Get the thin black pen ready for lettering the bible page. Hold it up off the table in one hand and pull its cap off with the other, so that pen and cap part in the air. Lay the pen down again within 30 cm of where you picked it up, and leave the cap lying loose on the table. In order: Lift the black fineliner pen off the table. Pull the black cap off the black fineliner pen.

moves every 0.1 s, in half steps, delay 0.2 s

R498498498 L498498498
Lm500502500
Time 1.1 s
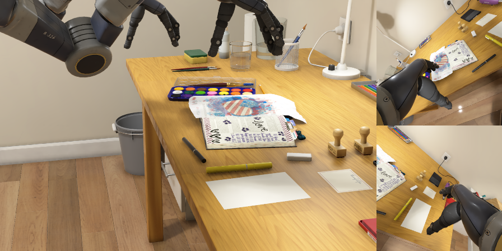C520 R523566527500600500598500520096t515488623i521606624m504606625r487607622l472604602e446566539 L475580612500600500402500480096t515512623i521394624m504394625r487393622l472396602e400573649

Li498500500m500519499r500511501l500502501
Li496500500m500544485r500542494l502524507
R499500496 Li495500500m501556462r502564467l506554496
Lm502543456r503552448l507562468
Li498500500m502519468r502525453l504539454
Lr501504475l501512464
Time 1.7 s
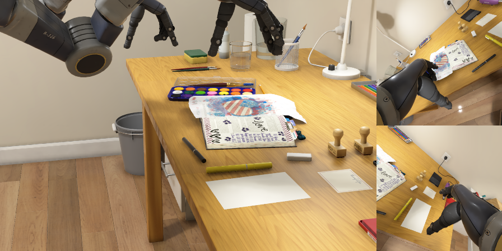C520 R523566527500600500598500520096t515488623i521606624m504606625r487607622l472604602e446566539 L475580613500600500402500480077t515512623i517395624m505447601r488448604l476435606e400573649

Lm501501494l500500483
Lm500500495r500500498
Rm500498500 Lr500500498l501500497
Ri498500500m500481499r500489501l500498501
Ri496500500m500456485r500458494l502476507
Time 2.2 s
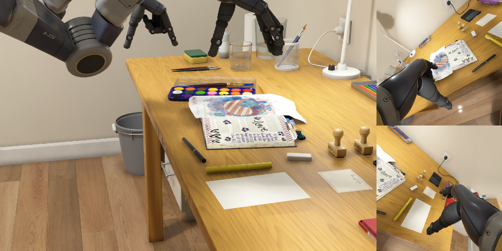C520 R523566527500600500598500520096t515488623i521606624m504606625r487607622l472604602e446566539 L475580613500600500402500480072t515512623i516395624m506457575r490460567l478462561e400573649

Ri495500500m502444462r502436467l506446496
Rm502457456r503448447l507438468
Ri498500500m502481468r502477454l504461454
Rr501496475l502488462
Rm500499494r500500493
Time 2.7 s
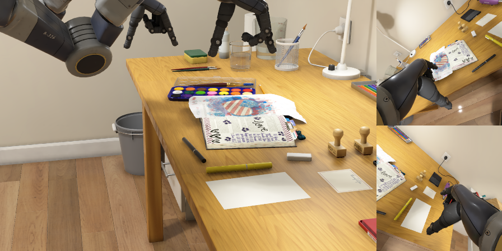C520 R523566527500600500598500520072t515488623i516604624m506545586r490540581l478542588e446566539 L475580613500600500402500480072t515512623i516395624m506456574r490460566l479461560e400573649

Rt500501500i499499500m500500495r500499497l501500495 Lt500499500i500501500
R491510498t500509501i499491501r500500498l500500498 L507514486500498500500t500491501i500509501
R481528498t500512501i500489501 L520540469500496500500t500489501i500511501
R471546496t500514500i500485497l500500499 L531560454502494500500t500486500i499515497
R466558495502500500500t500512494i500487490 L537572445502494500500t500488495i499514490
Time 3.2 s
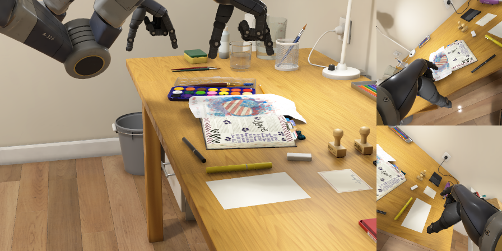C520 R522568528500600500598500520064t515493624i515599625m506544575r490540566l479539560e445567538 L477583611500600499402500479064t515507624i516400625m506456574r490460566l479461560e401574649

R462562496t500513487i501485483 L539576443500494498500t500487487i501515483e525526466
R462564496t500512484i501489486 L539576443500492498500t500488484i501511486e528522467
R462564496t501510487i502490492 L539576445500492498500t501490487i502510492
R462562496500498502500t501513493i501490498 L539576445500494500500t501487493i501510498
R462560496i500495500e445542473 L536578447502494500500i501510500
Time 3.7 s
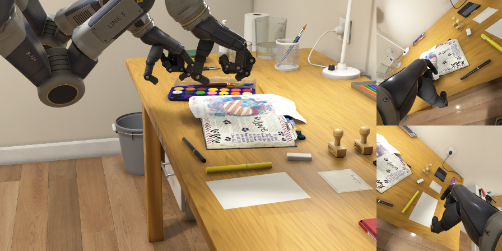C520 R513584527500600501598500520031t516514611i516577608m506544574r490540566l478539560e433581535 L487603596500600500404500473032t516486611i516423608m506456574r490460566l479461560e407581640

R464560495502500500500t500504499i500495500e444538469 L534582450502494498500t501490499i500505500
R469552496 L528578459t500498500i500501500
R473540498t500499500 L518566472t500500499i501504498m500500499r500499499l500500499
R483526497 L509544484t500504500i500502500m500500501r500499500
Rt501503500i500499500 Lt501498500m500500501e503500497
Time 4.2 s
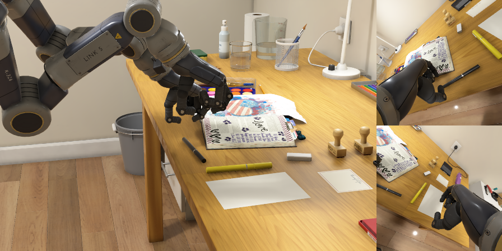C520 R504600526500600501598500520018t516523606i517568608m506544574r490540566l478539560e418592526 L496625584500600501405500469015t517474607i517432608m506456574r490460566l479461560e414586629

R498500500t500501500 L500502500t500499500i500501500m500500501
Rt501503499i501495498m500500499r500500499l500500499 Lt500491498i501508497m500500497r500500498l500500498
Rt500502500i500499500m501500500r500501500l501500500 Lt500497500i500500501m500500499r500501500l500500501
Rt500503500i500496499m500500499r500500499l501500499 Lt500496499i500503499m500500499l501500500
Rt500501501i499502501m500500501r500500501l501500500 Lt500502501i499496502m500500502r500500501l501500501
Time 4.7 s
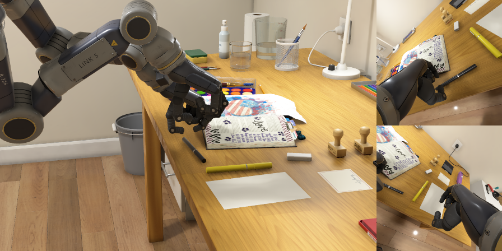C520 R503602526500600501598500520014t517525606i518566607m506543574r490540565l478539559e415595523 L497629583500600500405500469009t517471605i518438606m506457573r490459565l478461558e414587628

hold
hold
Ri500501500
R498500498
R496500499 L498496498
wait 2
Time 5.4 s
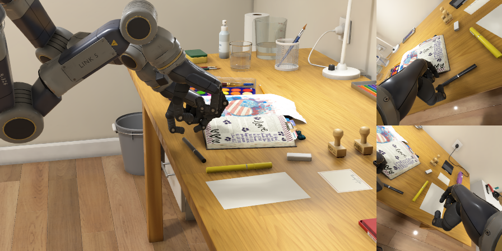C520 R503602526500600501598500521013t517527607i517567608m506543574r490540566l479539559e415595523 L497629583500600500405500469011t517472606i517435608m506457575r490460566l479461559e414587628

L500502498
L499518496
L497534497
L498538498
L500532498
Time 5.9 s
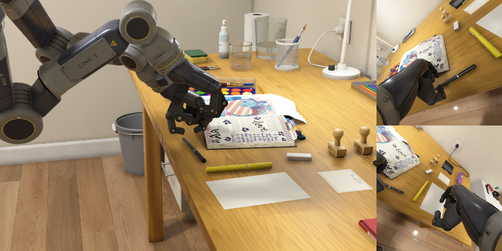C520 R502602526500600501598500520013t517527607i517567608m506543574r490540566l479539559e415595523 L497630582500600500405500469011t517472606i517435608m506457575r490460566l479461559e414588627

L498524498
L498518498
L498510500
Li500498500
hold
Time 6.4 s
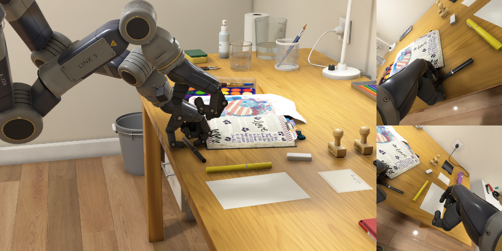C520 R502602526500600501598500521013t517527607i517567608m506543574r490540566l479539559e415595523 L497638582501600500405501469011t517472606i518436607m506457575r490460566l479461559e412590626

Lt501500501i500498501
Lt501496501i500503501
L500504500
L500502500t500495501i500504501
Li500504500
Li501504500
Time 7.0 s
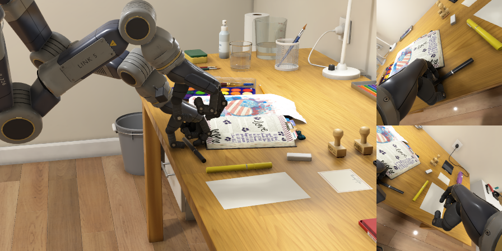C520 R502602526500600501598500520013t517527607i517567608m506543574r490540566l479539559e415595523 L497638582501600500405501469008t517470606i518437607m506457575r490460566l479461559e412590626

Lt500498500i500505501
Lt500498500
Lt500497500i500504501
Lt500501499i500501499
Lt501498498i501503498m500500498r500500499l500500499
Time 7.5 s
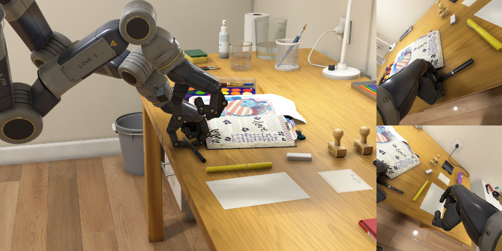C520 R502602526500600501598500520013t517527607i517567608m506543574r490540566l479539559e415595523 L498638582501600500405501469001t517466607i518443608m506457575r490460566l479461559e412590626

Lt501496497i501504497m500500497r500500497l500500497
Lm500500497
Li500504499m500500497r500500497
Lm500500497r500500497l501499498
Lm500500497l501499498
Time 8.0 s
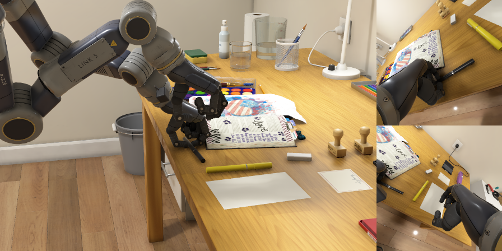C520 R502602526500600501598500520013t517527607i517567608m506543574r490540566l479539559e415595523 L498638582500600500405501469000t518465605i519444606m506457572r490460563l479461557e412590626

Lt501496499i501505499m500500497r500500497l501499498
Lt500495498m500500497r500500497l500500498
hold
Lm500500497r500499498l500500498
hold
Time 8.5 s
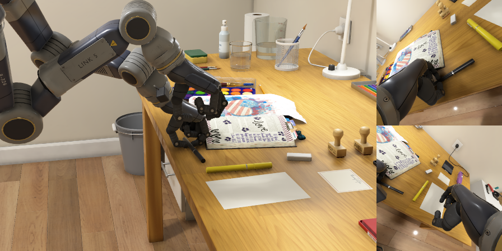C520 R502602526500600501598500520013t517527607i517567608m506543574r490540566l479539559e415595523 L498638582501600500405501469000t518465606i519444607m506457567r490460559l479460554e412590626

hold
R499500504 L497488497t501492497i501507497m500499498r499499499l500499499e508492507
R499502513 L497474497500500500500t501491496i501508496e510490508
R498502519 L500460500502502491500i501509495e498494509
R499502523 L498454502504502481500t502491496i502509495m500499499r500499499l500499499e484502510
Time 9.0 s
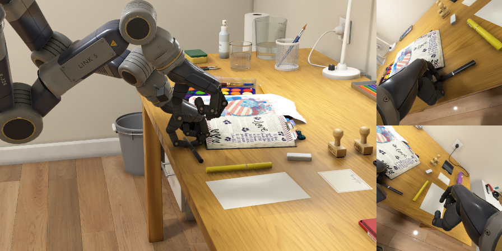C520 R502602527500600501598500520013t517527607i517567608m506543574r490540566l479539559e414595523 L497637582500600500405500469000t517465606i519444608m507456564r490459557l479460552e412589626

R498504529 L498456500506504472500
R500506539500498500500 L498464500510506469500r500499499
R500508549 L498468502509506467500
R502512557 L498472500509506465500
R501512561 L498474500509504465500e464506506
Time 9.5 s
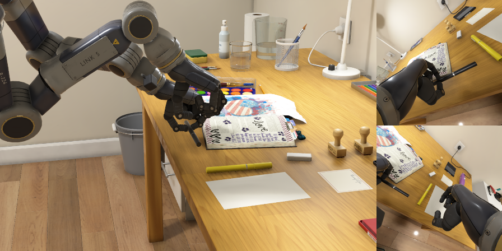C520 R503604535500600501598500521013t517527607i517567608m506543574r490540566l479539559e413594525 L498626583519598505406520472000t518464606i520445608m506455562r490458556l478458551e407590628

R501510561 L498474500509504467500
R500510557 L500474500509506467500
R501510553 L500478500509506467500
R501508545e498486519 L498480500508504472500
R499506533 L498484500506504478500
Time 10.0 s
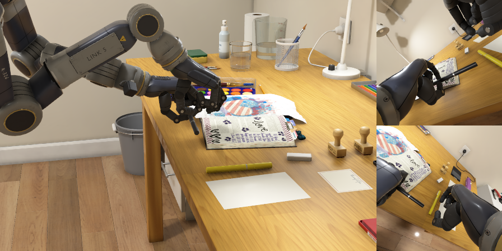C520 R503607551500600501598500521013t517527607i517567608m506543574r490540566l479539559e412592528 L499619583549586511416550480000t518464606i520445608m506455562r490458556l478458551e397592630

R497502517
R498500502 L500496500
R500498498 L500498498502500500500
hold
hold
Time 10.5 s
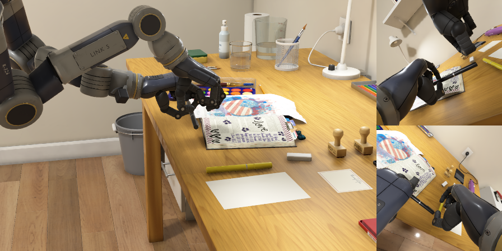C520 R504608559500600501598500521013t517527607i517567608m506543574r490540566l479539559e412590531 L500615584563577513425564484000t518464606i520445608m506455562r490458556l478458551e394592631

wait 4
R499500496
hold
hold
hold
R489518506507508503500
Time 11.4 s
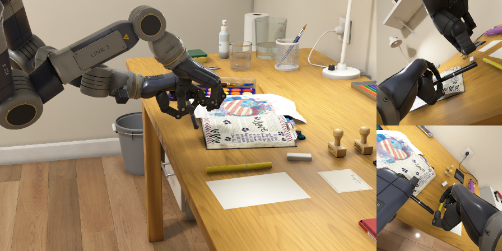C520 R504608559500600501598500521013t517527607i517567608m506543574r490540566l479539559e412590531 L500615584563577513425564485000t518464606i520445608m506455562r490458556l478458551e394592631

R482538512511514504500
R484542510509514502500
R491534504506510501500
R496520501504506501500
hold
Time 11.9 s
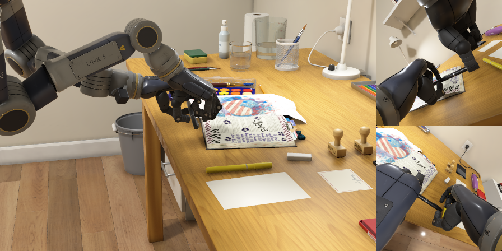C520 R501616561498600507599501513013t517527607i517567608m506543574r490540566l479539559e408592528 L500615584563577513425564485000t518464606i520445608m506455562r490458556l478458551e394592631

hold
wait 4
Rt500505500i500495500
hold
hold
Ri501495500 Lt503491496r500499500
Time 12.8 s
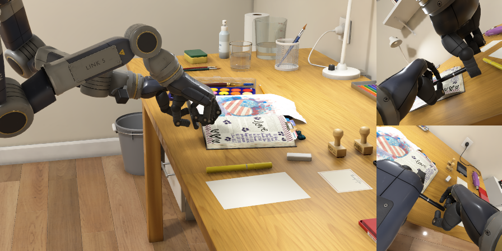C520 R501617561498600508599501511010t517529607i517565608m506543574r490540566l479539559e408593527 L500615584563577513425564485000t518464606i520445608m506455562r490458556l478458551e394592631

Rt500501500i500495500
Rt500501500i500495500
Rt500503500i500495500
Rt500503500i500499500
Rt500500499i500499499
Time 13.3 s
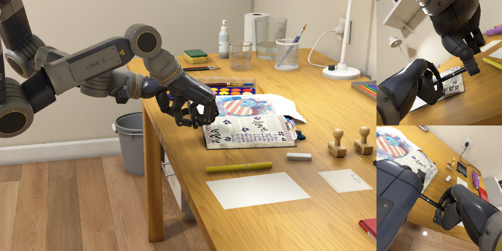C520 R501617561498600508599501511004t517532607i518559608m506543574r490540566l479539559e408593527 L500615584563577513425564485000t518464606i520445608m506455562r490457556l478458551e394592631

Rt501502498i501496498m500500498r500500498l500500499
Rt501504497i501494496m500500497r500500497l500500497
Rm500500497
Rt500505498i501494497m500500497r500500497
Ri501495498m500500497r500500497l501501498
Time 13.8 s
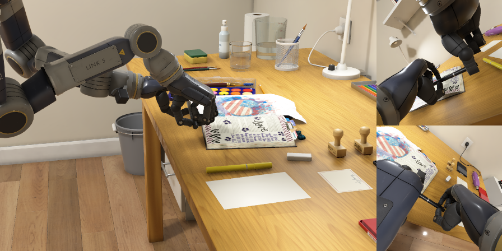C520 R501617561498600508599501511002t518534606i519557607m506543572r490540564l479539558e408593527 L500615584563577513425564485000t518464606i520445608m506455562r490457556l478458551e394592631

Rm500500497l501501498
Rm500500497r500500497l501501498
Rm500500497r500500497l500500498
Rt501509496i501492496m500500497r500501497l500500498 Lt503487494i501513492
Rt502514493i503487493m500500497 Lt503485492i502514490
Rt502515492i503486492l500501498 Li502515490
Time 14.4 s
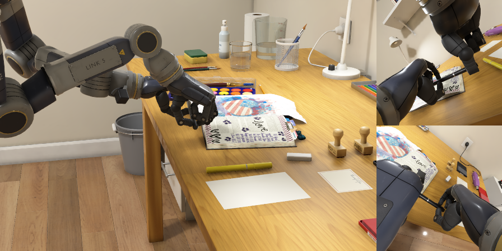C520 R501617561498600508599501511001t517534606i519557607m506544567r490540560l479540554e408593527 L500615584563577513425564485000t518464606i520445608m506455562r490457556l478458551e394592631

Rt502516491i503485492m500501498r499501499
Li503514491
R498500498r500501499l500501499
Rm500501499r500501499
hold
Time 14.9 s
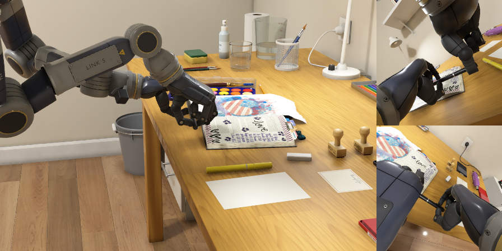C520 R501617561498600509599501511001t518534607i519556608m506544564r490541557l479541552e408593527 L500615584563577513425564485000t518464606i519445608m506455562r490457556l478458551e394592631

R499500496
R499500494r500501499 L498498500
R498500492
R499500488 L499498504
R501500484 L499498506
R501502477 L498498511
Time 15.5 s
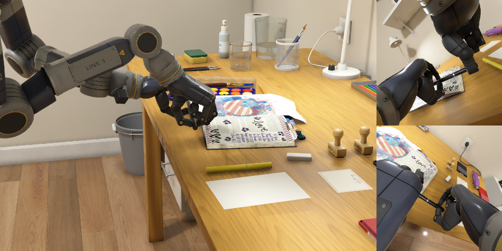C520 R501617561498600509599501511001t518534607i519556608m506545563r490543556l478542551e408593527 L500615584563577513425564485000t518464606i519445608m506455562r490457556l478458551e394592631

R501500477 L498498509
R502502473 L498498511
R502502469 L496498509
R501500475 L497498507
L499498504
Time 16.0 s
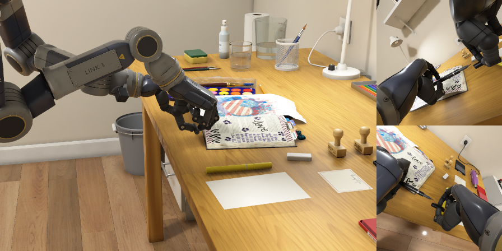C520 R502618555498600508599501511001t517534607i519555608m506545563r490543556l478542551e408595524 L500615587563577513425564485000t519464606i519445608m506455562r490457556l478458551e393591633

hold
hold
hold
hold
R528506506498498498500 L497510495497500513500
R559512516496496499500 L496520493493500526500t502486493i503515489
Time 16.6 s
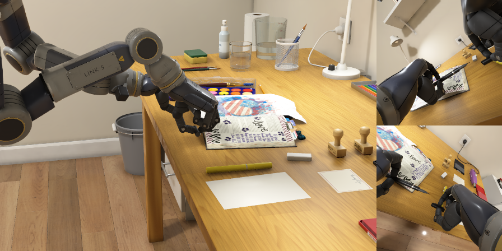C520 R502618553498600508599501511001t517534607i519555608m506545563r490543556l478542551e408595523 L500615588563577513425564485000t519464606i519445608m506455562r490457556l478458551e392590634

R574514519496494499500e554466544 L498524492494500530500
R576514523496494499500e557464539 L498526492495500532500
R574516521495496497500e562466530 L496526491493500534500
R574514521495494497500e564464521 L494526491493500534500
R576516521495494497500e569462516 L494526491493500532500
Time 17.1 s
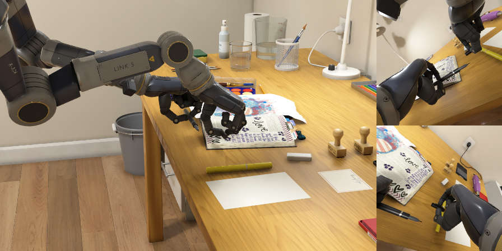C520 R519622558498600504599502515001t517534607i519555608m506545563r490543556l478542551e419589531 L499622586542590509411543482000t519464606i520445608m506455562r490457556l478458551e397590633

R574520519497496497500 L496526491493500532500
R555532517498496498500 L498528490493502532500
R533542509 L498530490494502530500
R515544503 L496530493495500526500e535486499
R502536500 L497530495496500517500e524490497
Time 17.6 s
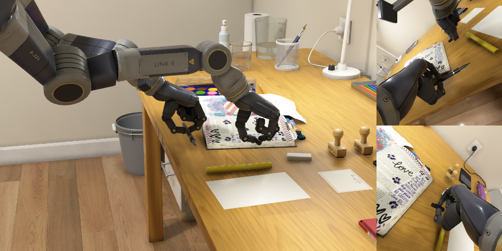C520 R537629563498600500598502520001t517534607i519555608m506545563r490543556l478542551e436579534 L497630584512599502403512481000t519464606i520445608m506455562r490457556l478458551e407587633

R498526498 L498528498498500509500
R498518498500500498500 L498522498
R498510498 L498512498
Rt503517490
hold
